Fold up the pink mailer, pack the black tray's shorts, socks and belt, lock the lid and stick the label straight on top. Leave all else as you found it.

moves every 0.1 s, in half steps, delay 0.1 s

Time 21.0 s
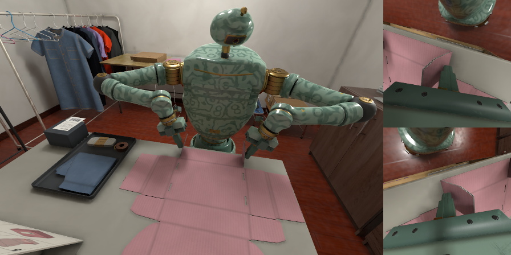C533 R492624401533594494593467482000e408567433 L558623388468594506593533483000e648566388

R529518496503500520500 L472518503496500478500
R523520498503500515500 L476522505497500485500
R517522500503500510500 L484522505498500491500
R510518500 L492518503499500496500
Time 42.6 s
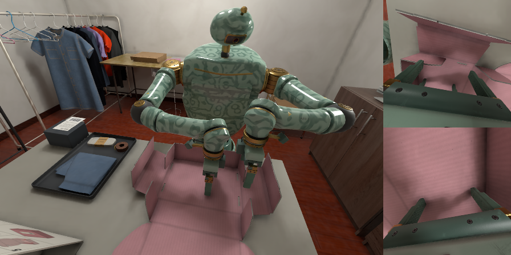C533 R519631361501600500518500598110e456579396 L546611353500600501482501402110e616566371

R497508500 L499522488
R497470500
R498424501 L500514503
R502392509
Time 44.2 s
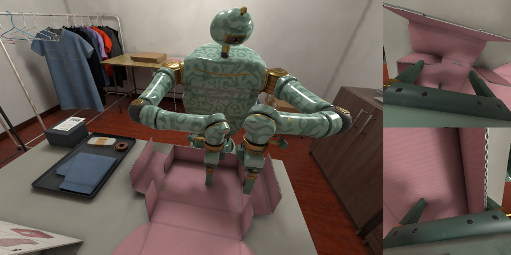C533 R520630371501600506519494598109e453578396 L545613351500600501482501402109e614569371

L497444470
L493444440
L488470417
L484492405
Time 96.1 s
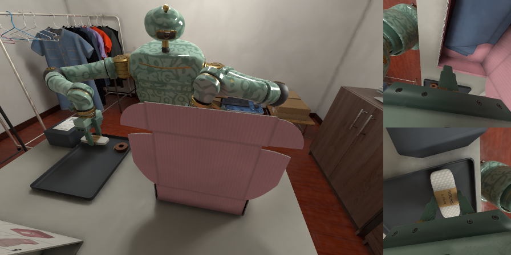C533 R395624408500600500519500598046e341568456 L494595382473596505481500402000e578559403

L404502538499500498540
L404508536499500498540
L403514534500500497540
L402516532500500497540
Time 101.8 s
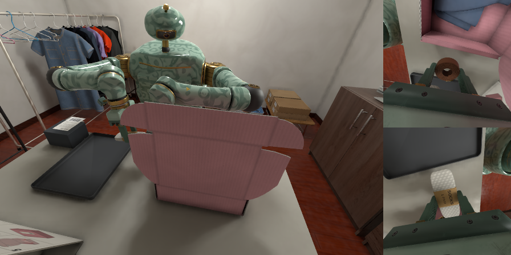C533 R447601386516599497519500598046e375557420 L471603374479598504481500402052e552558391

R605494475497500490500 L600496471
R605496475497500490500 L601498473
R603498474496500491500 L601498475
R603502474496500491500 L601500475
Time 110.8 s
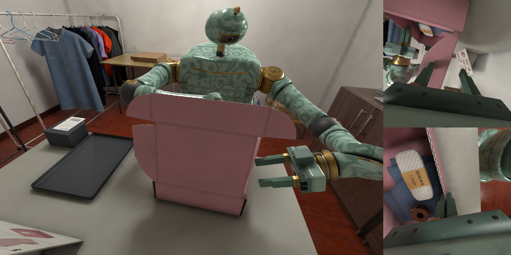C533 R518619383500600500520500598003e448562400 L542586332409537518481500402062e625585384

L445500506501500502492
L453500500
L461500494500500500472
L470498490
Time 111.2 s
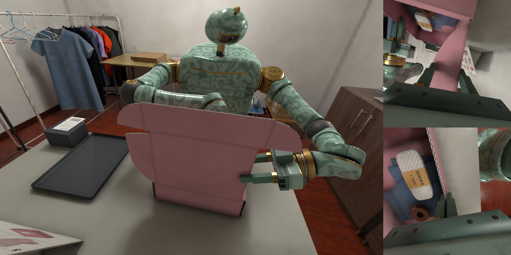C533 R518619383500600500520500598003e448562400 L531586334408535518480500402055e619587382

L476498491
L485500493
hold
hold
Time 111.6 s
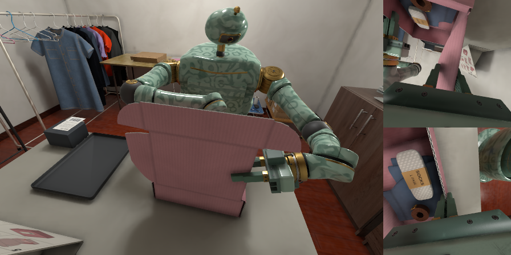C533 R518619383500600500521500598003e448562400 L526586332408535519480500402034e615586380

L500498500500498500490
L500498500500498500490
L498498501498500501488
hold
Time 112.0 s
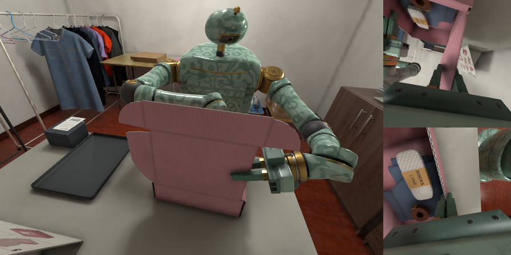C533 R518619383500600500521500598003e448562400 L526586332408535518481500402024e615586380

hold
hold
L500500500500498500494
L499500498500498500494
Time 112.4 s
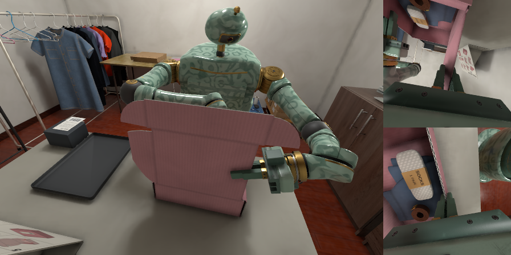C533 R518619383500600500520500598003e448562400 L526586332408534518480499402010e614586380

L499500496500498500495
L498500497500498500495
L498500497500496500495
hold
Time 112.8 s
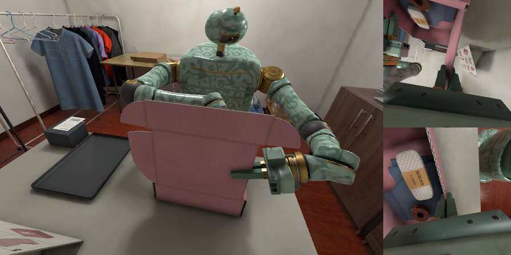C533 R518619383500600500520500598003e448562400 L526586331408534520479500402009e614586380

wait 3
R503494500499498498538
R500482500
R493446500
R480416497e482448509
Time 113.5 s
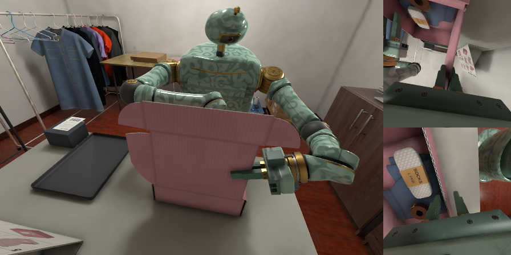C533 R518619383500600500519500598032e448561400 L526586331408534519480500402009e614586380

R455418489498500491500
R427440479497500480500
R409460470495500469500
R402472468493500460470
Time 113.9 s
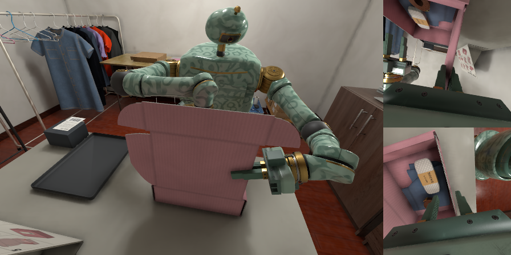C533 R509602381507600498519500598041e437554405 L526586331408534518481500402009e614586380

R401478466492500459500
R400478465492500459500
R404476461492500459500
R405476456492500459500
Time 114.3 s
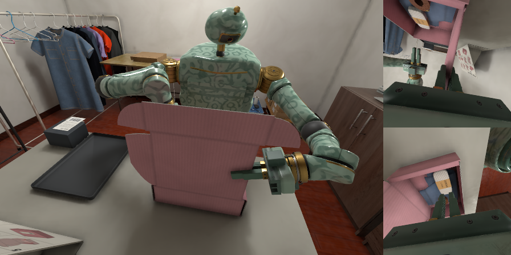C533 R488597374536593493519500598011e415565422 L526586331408534518481500402009e614586380

R409476450494500458500
R411476446494500458500
R417476442492500459500
R421476436492500459500
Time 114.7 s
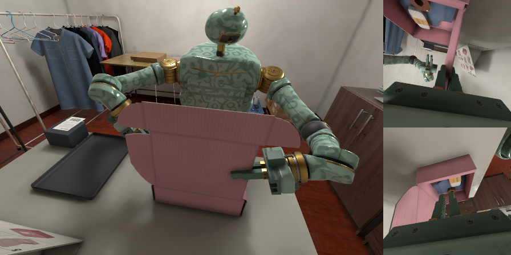C533 R468592364563577488519499598011e407572434 L526586331408534518481500402009e614586380

R434478424492500459500
R452484414492500462500e549518439
R491492410494502475500e568512420
R527500418e577500419
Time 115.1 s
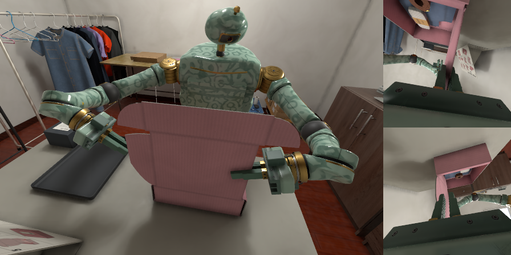C533 R455588351581557485519500598011e413575427 L526586331408534518481500402009e614586380

R542500446500500500500e559498445
R541500478e529504476
R532502493e510506493
R526502495
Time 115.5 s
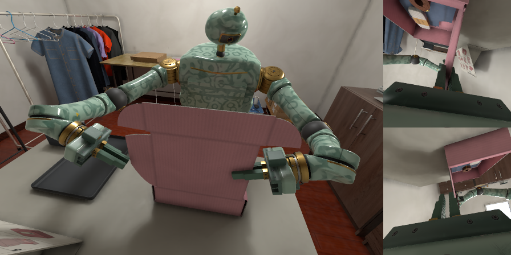C533 R458587337585549483519500598011e424576416 L526586331408534518481500402009e614586380

R512500499
hold
hold
hold
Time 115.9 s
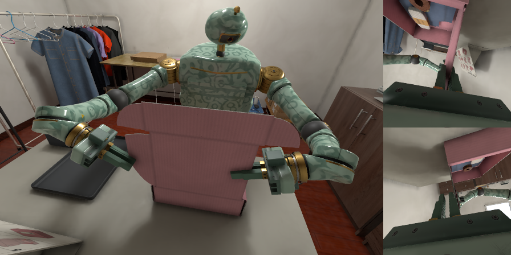C533 R461588336585550483519500598011e424576415 L526586331408534518481500402009e614586380

R509498518499500496508
R519498536497500492524
R520500537498500491500
R521498529498498491516
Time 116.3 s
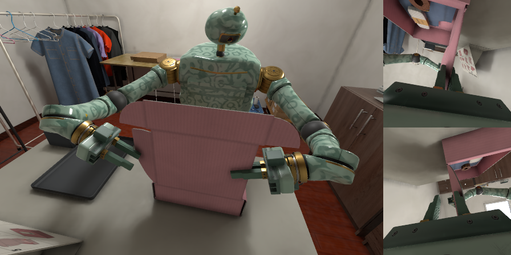C533 R463588340587547482520500598034e421580419 L526586331408534520479500402009e614586380

R528498521498498491500
R533498518497498490511
R540498510497500490500
R546498506500500490503
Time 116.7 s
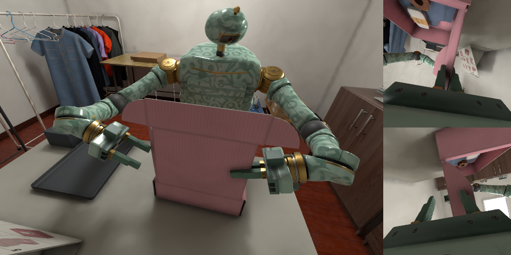C533 R469588344590541482520500598060e419585423 L526586332408534521477500403009e613586380

R553498501500498490500
R558498497498498491500
R558498492498500494500
R554498485499500498492
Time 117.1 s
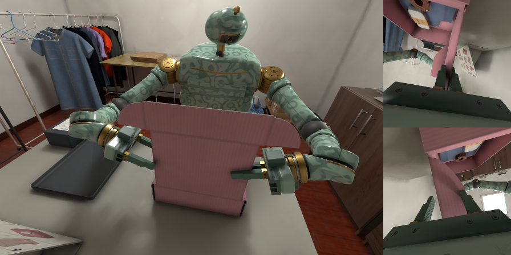C533 R480588344592535482519500598063e422589423 L526586331408534518481500402009e614586380

R544498482
R534498482500500500475
R524500482
R521500482499500498490
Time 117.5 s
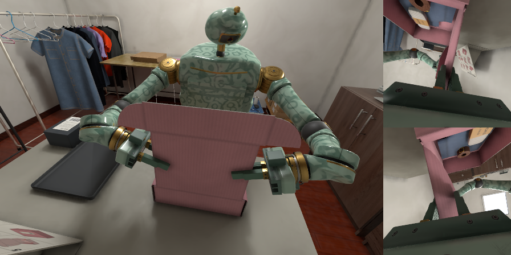C533 R487588340592534482519500598034e427590419 L526586331408534518481500402009e614586380

R519500489500500500490
R512500496500500500488
hold
hold
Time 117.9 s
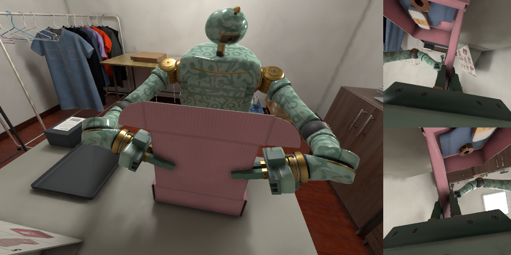C533 R490588338592534482519500598013e429589416 L526586331408534518480500402009e614586380

hold
R500500500500502500494
R499500498500502500494
R498500494500502500495
R498500494500502500495
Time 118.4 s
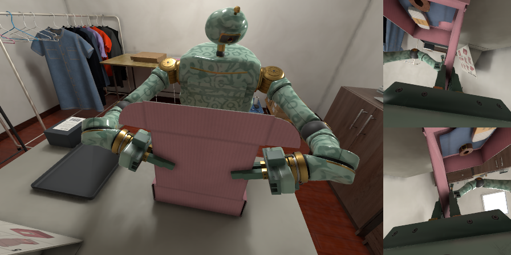C533 R490588338593534483518500598011e430589416 L526586331408534519480500402009e614586380

R499500496498504501495
hold
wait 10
R499500498501506502522 L501500502500500500524
R490500507 L510500507
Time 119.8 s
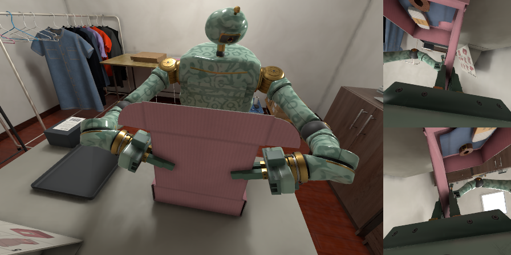C533 R489588337593534484517500599011e430589415 L526586331408534518481500402009e614586380

R477500517498504501532 L526498511500498500535
R453498524 L553496508
R429498525500502503516 L579496499500500497515
R407498516503500510500 L594498483499500488500
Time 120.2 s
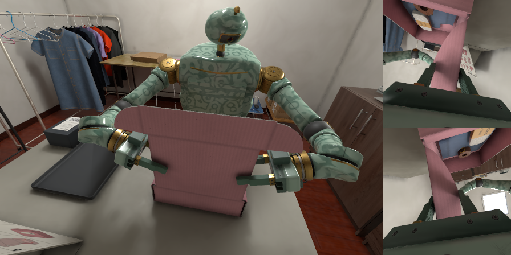C533 R484588340592534482519500598054e426590419 L532586332408534518481500402055e619587382

R403498507504500519500 L593498474496500481500
R437498502502500516500 L560498481497500485500
hold
R498500501
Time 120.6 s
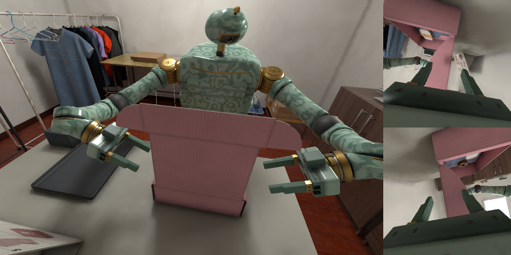C533 R467588343589543482520500598070e420584422 L549586328411543517481499402070e625581383

L498498501
hold
R495494504501504502540 L504494502502496499540e512492503
R476476518505526504500e454494546 L526474511504474495500
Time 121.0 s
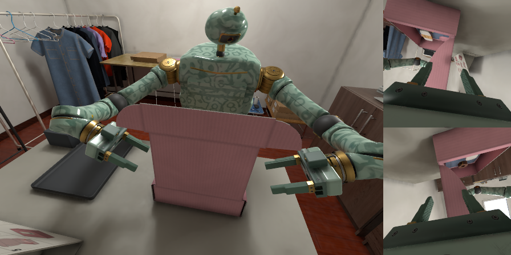C533 R467588343588544482520500598071e420584422 L549586328412544517481500402071e625581383

R453454534509552506500 L548448522506448491500
R449432545510564507500 L553426531506436488500
R460422540510566507500 L540420530507434490500
R479418525510566507500 L520418520507434490500
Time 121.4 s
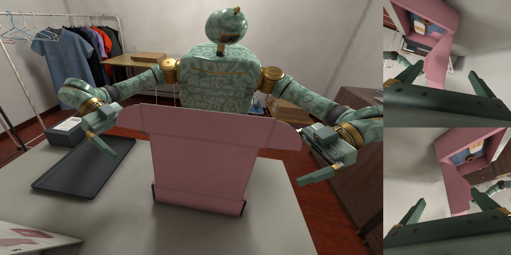C533 R459579348577549459549496587110e408581437 L557577331413549491512503401110e641577392

R497412520510564507500 L505412516507434490500
R511408512512564506500 L489408513507434490500
R520408503511564504500 L480410507508434491500
R530412490511566504500 L469414498508434491500
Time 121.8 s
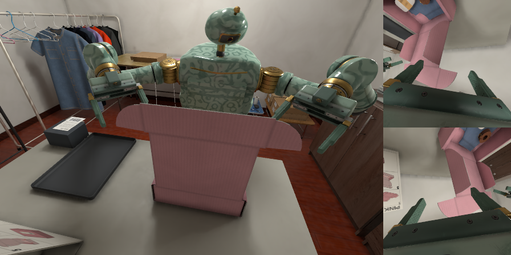C533 R458559353543558431587494549110e401567444 L558556335434557451562505422110e648563396

R537416483512566506500 L460418492508432491500
R544424472510566507500 L449424488507432490500
R550432463510566507500 L441432481507434490500
R549456449506552505500 L437456469504448492500
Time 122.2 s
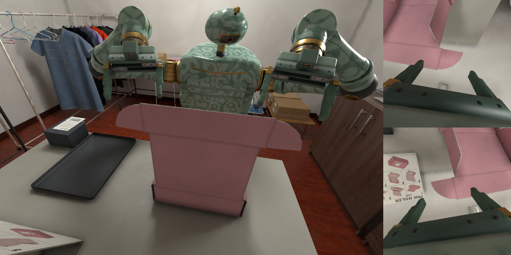C533 R466542347504565424600498503110e411547428 L548540333468564430592502460110e631542385

R547482436505534504500 L438486453504466495500
R533520426503516500500 L447522442503482498500
R519542431 L462544441
R506536458 L478536464
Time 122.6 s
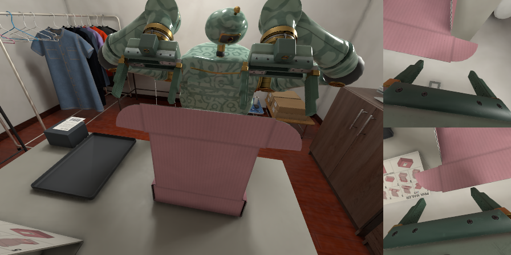C533 R474541334486567427598501481110e429535415 L537539323487567427598499482110e609530380

R502516486 L492516489
L500502503
R501502502500500500500
hold
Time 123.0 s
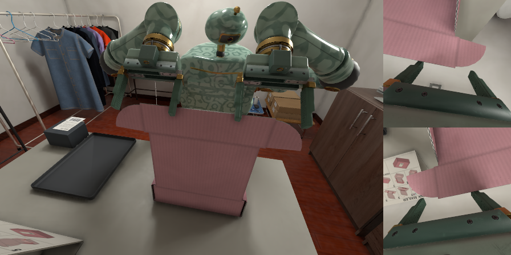C533 R474544330486567427598500482110e431538412 L535542320487567427598500482110e606533379

hold
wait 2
L501500502
hold
hold
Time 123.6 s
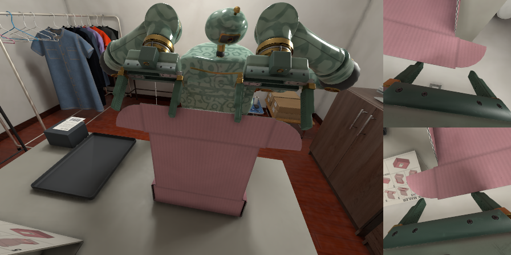C533 R474544330486567427598500481110e431538412 L535542320487567427598500482110e607534378

hold
R503498520 L504498522
R506498542 L508498541
R512500563 L511500562
R513506575502500499500 L512506573
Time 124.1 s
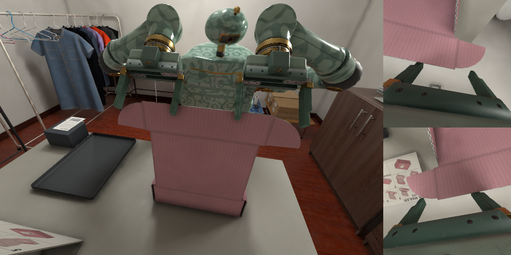C533 R475544334486567427598500482110e429538413 L536542324486567427598500482110e609533379

R513514582504500499500 L513514582504500499500
R514522587509500498500 L515520588509500498500
R516530590516500498500 L515528591516500498500
R516536590525500497500 L514534589522500496500
